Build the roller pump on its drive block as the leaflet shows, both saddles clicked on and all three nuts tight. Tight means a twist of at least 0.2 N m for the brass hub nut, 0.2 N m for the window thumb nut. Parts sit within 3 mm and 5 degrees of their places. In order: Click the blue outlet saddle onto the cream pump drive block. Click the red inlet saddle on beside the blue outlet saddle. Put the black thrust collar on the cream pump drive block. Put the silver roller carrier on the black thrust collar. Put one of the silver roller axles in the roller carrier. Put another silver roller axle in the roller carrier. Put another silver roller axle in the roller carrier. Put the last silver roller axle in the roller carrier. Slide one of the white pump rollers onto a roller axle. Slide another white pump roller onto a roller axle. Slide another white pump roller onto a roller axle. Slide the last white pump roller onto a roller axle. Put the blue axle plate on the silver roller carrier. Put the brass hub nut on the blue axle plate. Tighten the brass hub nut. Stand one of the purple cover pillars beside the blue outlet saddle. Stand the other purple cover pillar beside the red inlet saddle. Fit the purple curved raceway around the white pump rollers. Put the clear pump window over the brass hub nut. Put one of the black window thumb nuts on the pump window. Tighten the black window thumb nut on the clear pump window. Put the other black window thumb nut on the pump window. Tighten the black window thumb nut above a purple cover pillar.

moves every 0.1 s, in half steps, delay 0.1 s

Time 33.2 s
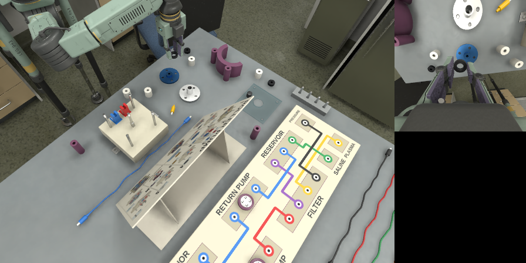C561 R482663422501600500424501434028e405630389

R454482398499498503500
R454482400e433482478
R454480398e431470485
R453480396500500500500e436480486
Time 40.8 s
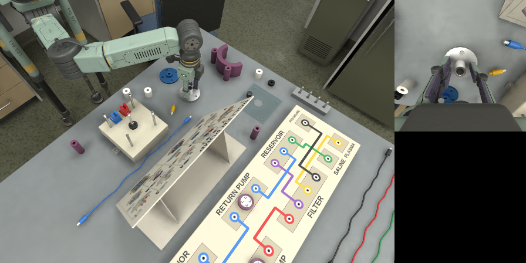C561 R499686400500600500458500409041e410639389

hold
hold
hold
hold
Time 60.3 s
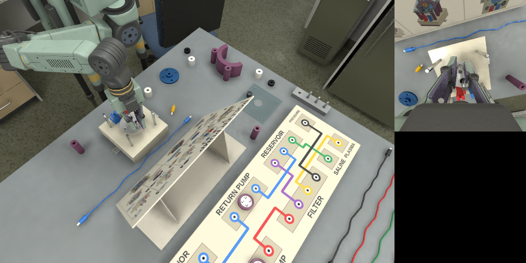C561 R459667352509599487419500441015e373633390

R503460501
R515434505
R535422511499498498500
R567436520499494498500
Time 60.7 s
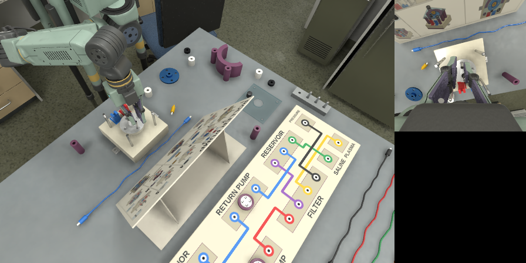C561 R461657352509599487419500441015e375630389

R591466527499490498507
R606490532499490498500e575482452
R607504534499490498500e580498447
R607510534499490498500e582496453
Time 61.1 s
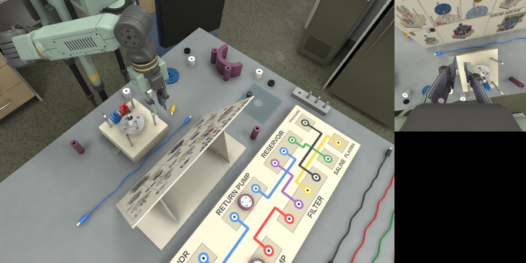C561 R480650358511599487423501436022e388622382

R604512533498492496500
R603512533498492496500
R605512534498490496500
R606512532498490496500e594504470
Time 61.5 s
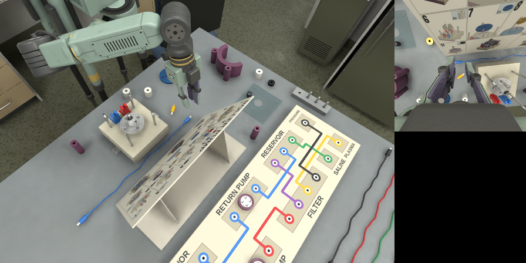C561 R502653365513598487427501431022e406620374

R606514532498490496500e602518469
R606514532498490496500e599514478
R604514531498490496500
R603512533498490496500
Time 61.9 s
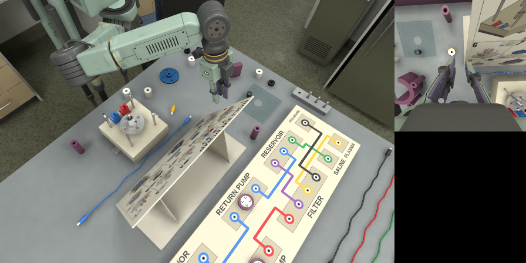C561 R525655372516598487433501426022e427621368

R604512533498490496500
R605512530497490497500e601514504
R605512530497490497500e606528506
R604514533498492496500e599524515
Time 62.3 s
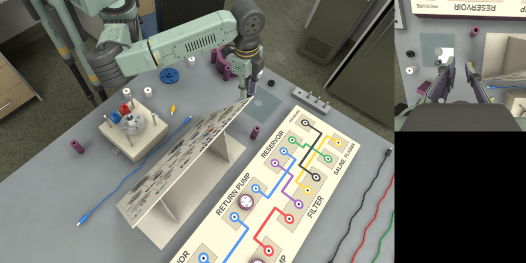C561 R548658379518598487438501421022e449622369

R604514531498492496500
R606512532497490497500
R606512532496490495500
R604512531498490494500
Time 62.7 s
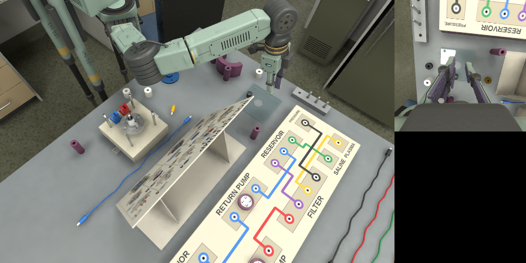C561 R570661387520597487444501417022e471625374

R605514530498490496500
R605514530497490497500
R605514530496492495500
R596514528496492495500
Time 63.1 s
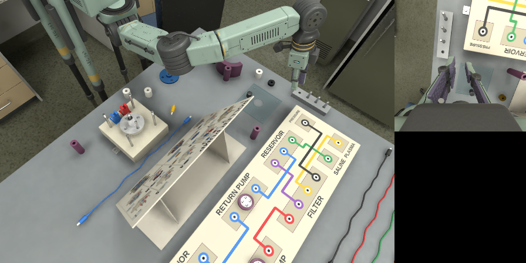C561 R592663394522597488450500414022e491628386

R585518523498492496500
R557520511
R531520502498498496500
R511514495
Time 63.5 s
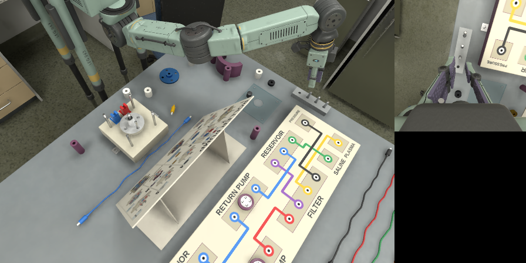C561 R608667398524596488453501412022e505631401

R505506496
R501500497
hold
hold
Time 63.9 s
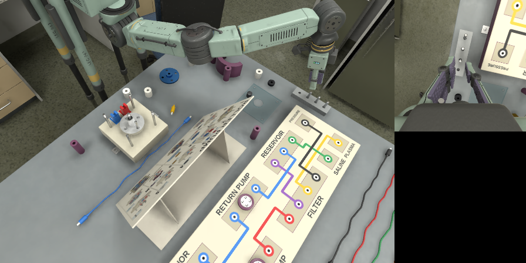C561 R609668398525596487454500411022e506632401

hold
hold
R504516498
R508534494
R514552492499500503500
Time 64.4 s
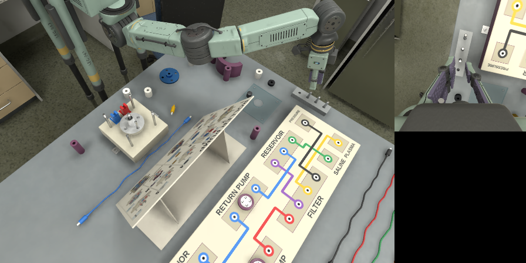C561 R609669398525596487454501411022e506633401

R514558492
R513550495
R508534494
hold
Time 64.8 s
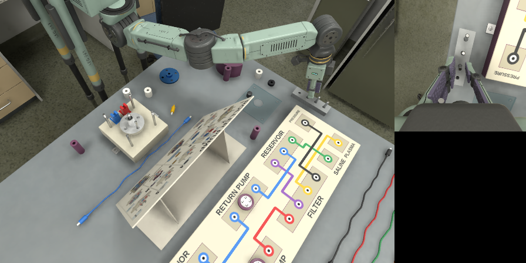C561 R612680396524596487454499411022e508638401

R500504500
hold
R500500500
hold
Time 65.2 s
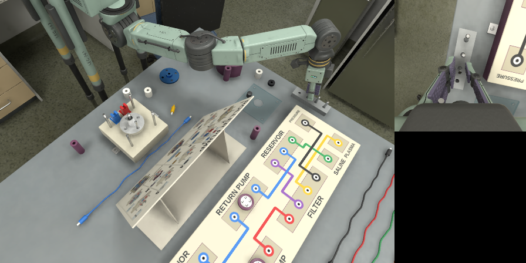C561 R612682396524596487454500411022e508639401

R500500500500500500478
hold
hold
hold
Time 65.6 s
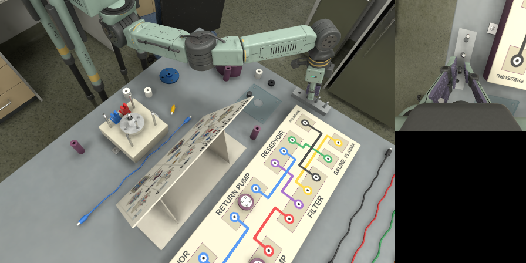C561 R612682396524596487454500411012e508639401

hold
hold
hold
hold
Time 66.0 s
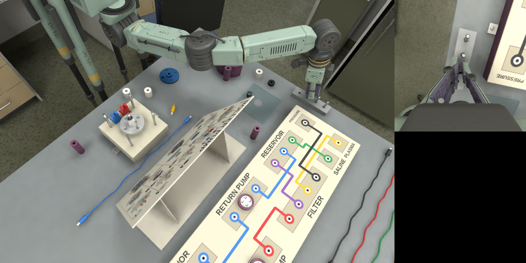C561 R612682396524596487454500411007e508639401

hold
hold
R500480500
R498458501
R484428498502504499500
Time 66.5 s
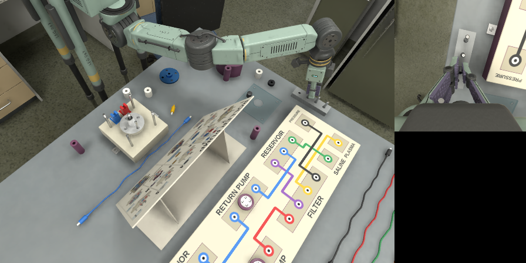C561 R612681396524596487454500411007e508639402

R465416495503510501500
R434430488503518503500
R407454484506526504500
R392476480506530504500
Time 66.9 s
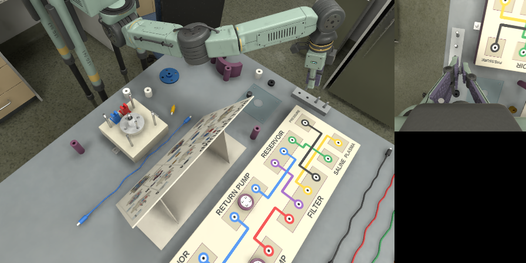C561 R602665394522596486445501416007e504630399

R390486480507532506500
R387490482507532506500
R387488482507532506500
R387490482507532506500
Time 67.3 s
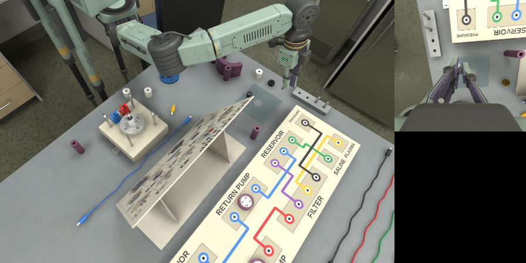C561 R579661390518597486428503431007e485625383

R389492483506534504500
R391490482504532505500
R388490481504532505500
R388490481504532505500
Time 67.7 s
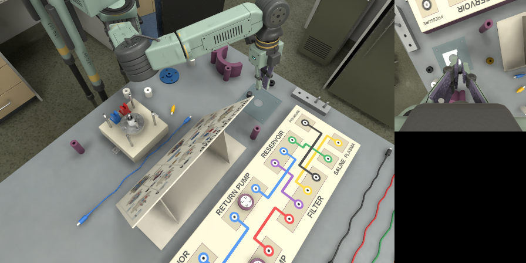C561 R555659387512598485414503450007e466621374

R387490482504534505500
R388488481502534506500e412494487
R389488483502532506500e410494492
R388490481502532506500
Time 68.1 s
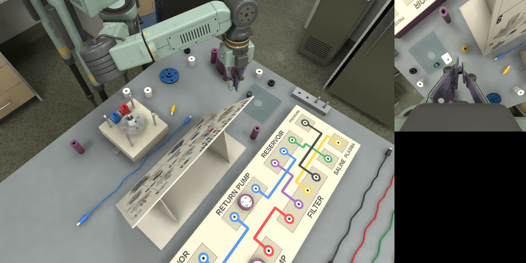C561 R532656383506599484404502472007e446619370

R388490481502534504500
R388490481502534504500
R387488482500532504500
R388488481500532504500
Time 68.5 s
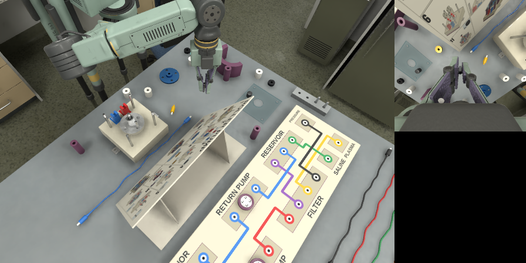C561 R508654379501599484400500495007e425617370

R387490482500534504500
R388490481500534504500
R388490481500532504500e412516528
R388488481499532503500e413524530
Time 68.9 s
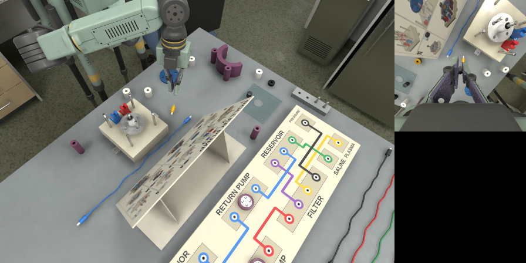C561 R484651375495598483402498519007e404618376

R391488482497532503500
R388488481497534503500e412502558
R389490479497534503500e415500566
R401492470495534504500e431502559
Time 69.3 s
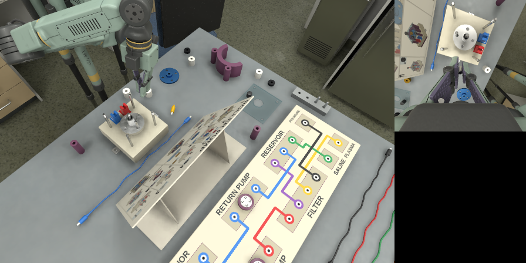C561 R461649371489598483409497542007e385621384

R420498457493536505500e452502546
R449506439493538503500e479496524
R478518427493536503500e504502494
R501538428493530503500e516510476
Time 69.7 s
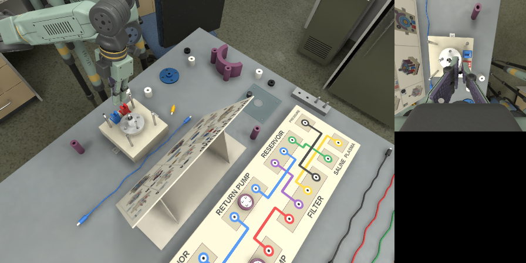C561 R446649361483597483423498564007e375622394

R510556440494522502500e515504483
R507552465496512500500e503500497
R505538485
R503518497
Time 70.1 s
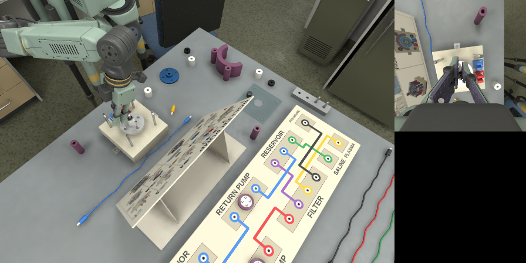C561 R447659351479596483433499574007e377622391

hold
R502500499500500500500
hold
R500500500
hold
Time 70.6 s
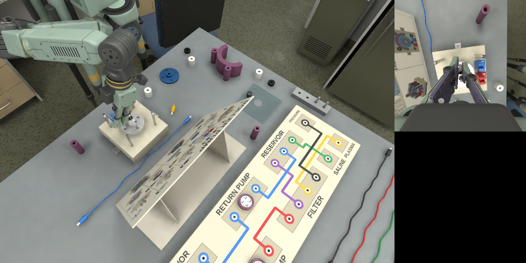C561 R447661351479596482433499574007e377623391

hold
R501512502
R501524502
R500528500
R500524500
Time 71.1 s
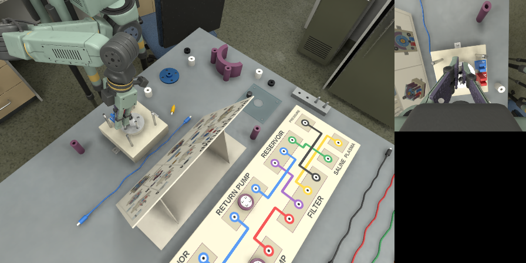C561 R447664351479596482433499574007e377624390

R500520500
R500516500
R500512500
hold
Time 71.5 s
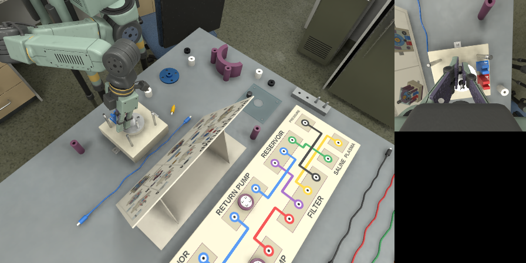C561 R447668351479596482433499574007e376626390

hold
hold
R500502500500500500510
R500502500500500500508
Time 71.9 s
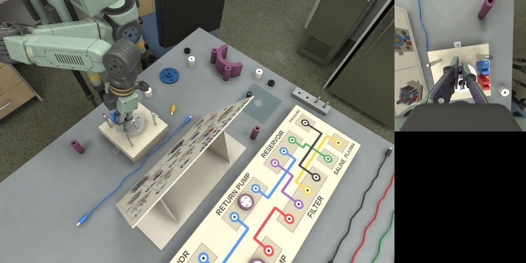C561 R447668351479596482433499574007e376626390

hold
hold
hold
hold
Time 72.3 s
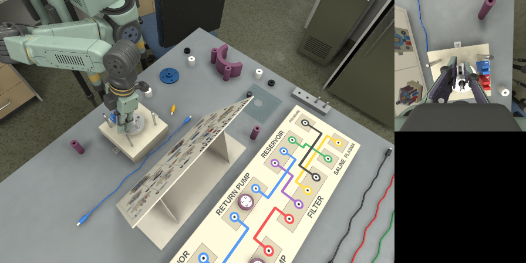C561 R447668351479596482433499574015e376626390

hold
hold
hold
hold
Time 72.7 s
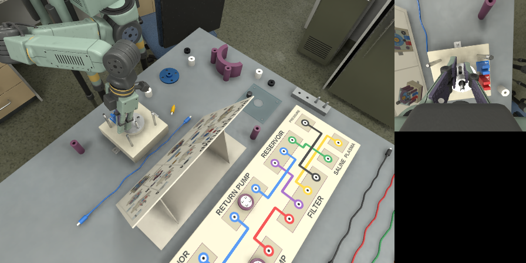C561 R447668351479596482433499574015e376626390

R500480500
R502458499
R512430504500496500500
R530416509502490499500e533482480
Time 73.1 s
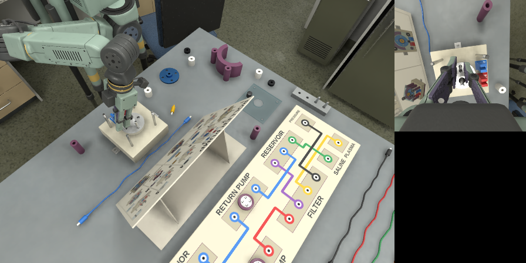C561 R448662351479596482433499574015e376625390

R561430516504480498500e552496457
R587462522505472496507e564496452
R605486530505468496500
R606500532503466497500
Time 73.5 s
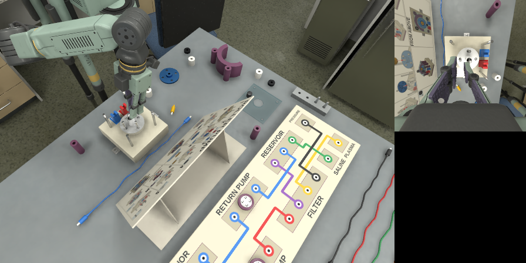C561 R459650354484597482424499564015e386622384

R610508530503464497500
R608512531503466497500
R608512531502466495500
R608512531502466495500
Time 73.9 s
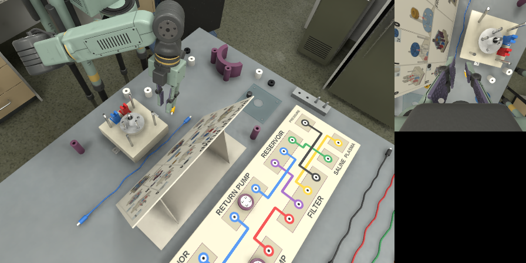C561 R485651362491598481409500541022e403620375

R607512529500466496500
R605512530500466494500
R608512531500464494500
R607512529498464494500
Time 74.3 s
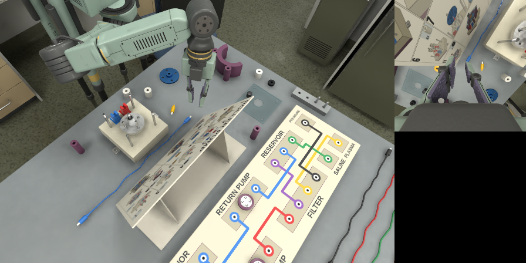C561 R505653367498598480402502520022e421620370

R607512527498466494500
R608512531498466494500
R608512531496466495500
R607512529496464495500
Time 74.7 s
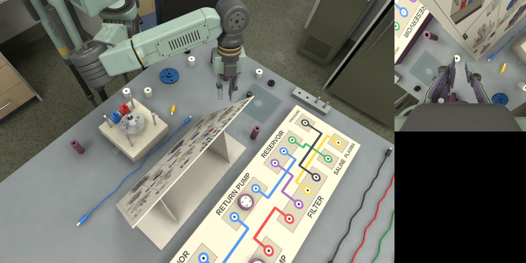C561 R531656375507598479401505491022e440621368

R607512529496464495500
R605512528494466496500
R607512529491466495500
R607512529491466495500
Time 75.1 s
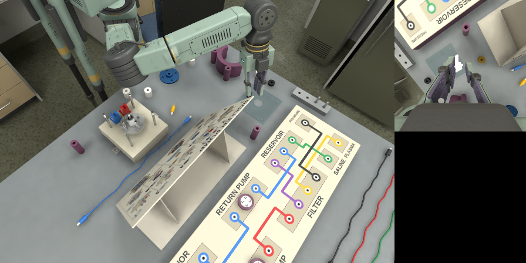C561 R554659381514597478406506466022e459623371

R607512529493466494500
R609512528491466495500
R607512527491466495500
R609512528490466496500
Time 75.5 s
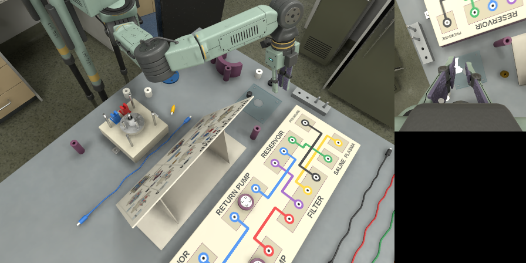C561 R577661388522595478418505443022e477625377

R607512527489468494500
R607512527489468494500
R599514524490470496500
R586516519490474496500
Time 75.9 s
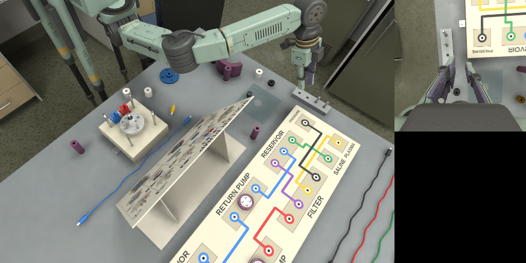C561 R599664394529593477434503425022e494628389

R560520510492482497500
R534518499
R513512495
R503504497499500498500
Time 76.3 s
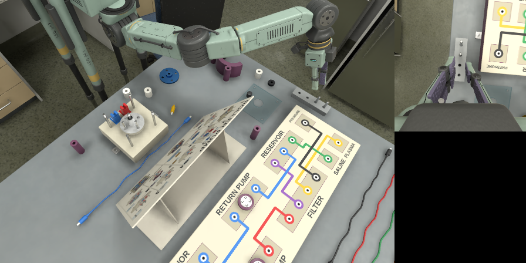C561 R610667396532592477442500418022e503632398

hold
R499500498
hold
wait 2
R507518495
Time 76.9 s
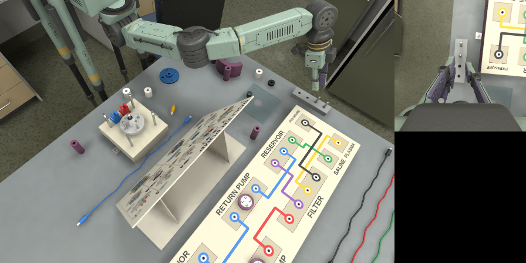C561 R611668396533591477442500418022e503632397

R512536488
R520552485
R520556485
R517548489
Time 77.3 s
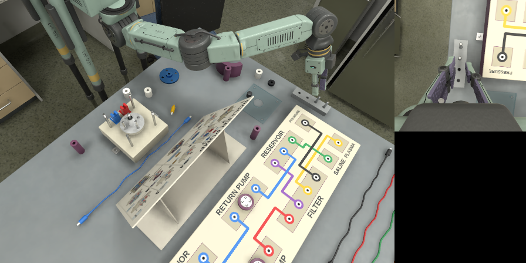C561 R613674394533591477442500418022e505635398

R513534490
R507516495
R502504499
hold
